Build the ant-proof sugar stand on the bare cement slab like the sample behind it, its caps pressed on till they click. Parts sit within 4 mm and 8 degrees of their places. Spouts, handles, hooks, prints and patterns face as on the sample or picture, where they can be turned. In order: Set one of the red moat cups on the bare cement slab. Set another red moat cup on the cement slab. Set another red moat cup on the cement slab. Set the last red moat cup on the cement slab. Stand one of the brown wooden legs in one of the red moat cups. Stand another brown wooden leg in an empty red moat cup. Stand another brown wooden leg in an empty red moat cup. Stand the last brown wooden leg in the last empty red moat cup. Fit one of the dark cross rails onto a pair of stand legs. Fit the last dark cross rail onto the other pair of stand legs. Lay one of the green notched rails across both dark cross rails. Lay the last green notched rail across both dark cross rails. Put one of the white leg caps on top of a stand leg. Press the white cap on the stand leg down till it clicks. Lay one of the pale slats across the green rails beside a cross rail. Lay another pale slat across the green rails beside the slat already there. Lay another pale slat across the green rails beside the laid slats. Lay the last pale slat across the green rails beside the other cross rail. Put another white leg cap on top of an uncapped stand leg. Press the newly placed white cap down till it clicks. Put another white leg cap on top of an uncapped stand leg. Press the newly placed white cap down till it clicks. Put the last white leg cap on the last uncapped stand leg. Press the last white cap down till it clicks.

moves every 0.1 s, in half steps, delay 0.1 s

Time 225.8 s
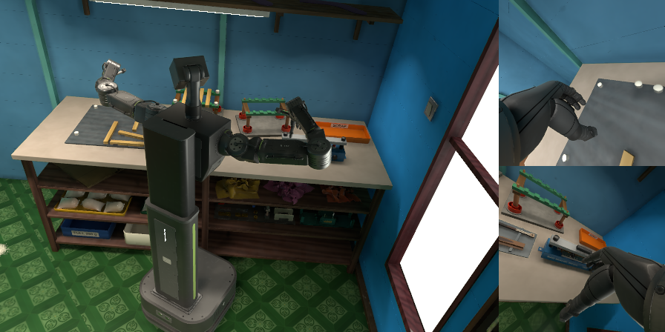C536 R563725640500600500544500590081t513490603i518589604m503590605r489590602l476588586e575692547 L304746738501600500588499452042t513488605i518434606m503433606r490433602l477432592e342705652

B489511560
B490510554
B491508547
B493507540
B495506533
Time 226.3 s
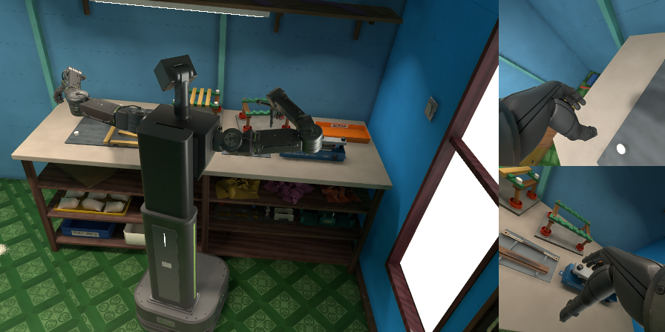C536 R543725658500600500527500596081t513490603i518589604m503590605r489590602l476588586e572692567 L270746707501600500595499468042t513488605i518434606m503433606r490433602l477432592e324705631

B496505525
B497503517
B498501509
hold
hold
